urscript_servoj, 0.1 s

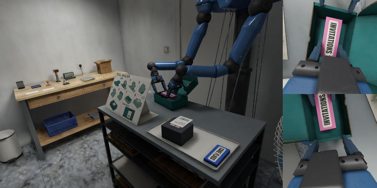R joints 17 16 79 32 -106 -104, 508 -225 84, -3 54 -84, 100 5 0, 82. L joints -24 16 81 27 -83 -62, 499 -83 87, 3 -50 -87, -100 -6 0, 53. Torso joints 830. Base. Camera 1144 865 500, -37 -87 -33, -90 42 -9
servoj([0.2893, 0.2844, 1.3838, 0.5550, -1.8427, -1.8080]) # right
rq_move(34) # right
servoj([-0.4243, 0.2814, 1.4152, 0.4628, -1.4511, -1.0799]) # left
rq_move(112) # left
set_torso([0.830])
set_base([0.000, 0.000, 0.0000])

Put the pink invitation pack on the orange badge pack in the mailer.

servoj([0.2799, 0.2821, 1.3563, 0.5361, -1.8152, -1.8128]) # right
rq_move(33) # right
servoj([-0.4351, 0.2974, 1.2991, 0.4678, -1.3567, -1.1135]) # left
rq_move(118) # left
set_torso([0.829])
